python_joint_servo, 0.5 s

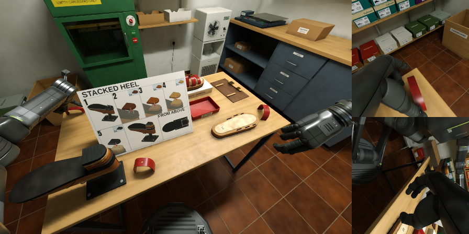R joints 78 91 -73 109 135 -86 -121, 318 -353 175, 32 27 -91, -63 78 0, 39, tips 15 20 125, 24 73 125, 6 74 125, -10 40 66, -21 39 60. L joints 71 51 -71 57 34 -76 122, 609 578 58, 42 8 -90, 18 -98 0, 71, tips 15 12 123, 15 -105 124, 6 -44 75, -10 -40 66, -22 -39 60. Torso joints 285. Base. Head 0 46. Camera 95 0 554, 66 0 -75, 0 -100 0
right.servo_j([1.358, 1.593, -1.272, 1.900, 2.348, -1.505, -2.105])
right.gripper.move(0.039)
right.move_thumb(0.015, 0.020, 0.125)
right.move_index(0.024, 0.073, 0.125)
right.move_middle(0.006, 0.074, 0.125)
right.move_ring(-0.010, 0.040, 0.066)
right.move_little(-0.021, 0.039, 0.060)
left.servo_j([1.231, 0.884, -1.245, 0.999, 0.591, -1.322, 2.136])
left.gripper.move(0.071)
left.move_thumb(0.015, 0.012, 0.123)
left.move_index(0.015, -0.105, 0.124)
left.move_middle(0.006, -0.044, 0.075)
left.move_ring(-0.010, -0.040, 0.066)
left.move_little(-0.022, -0.039, 0.060)
torso.move(0.285)
base.move(0.000, 0.000, 0.000)
head.move(0.001, 0.799)

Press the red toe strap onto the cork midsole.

right.gripper.move(0.038)
right.move_index(0.024, 0.074, 0.126)
right.move_ring(-0.010, 0.040, 0.065)
left.servo_j([1.213, 0.865, -1.245, 0.966, 0.584, -1.298, 2.140])
left.move_thumb(0.015, 0.013, 0.123)
left.move_index(0.016, -0.106, 0.124)
left.move_middle(0.007, -0.044, 0.075)
left.move_little(-0.021, -0.039, 0.060)
head.move(0.000, 0.799)
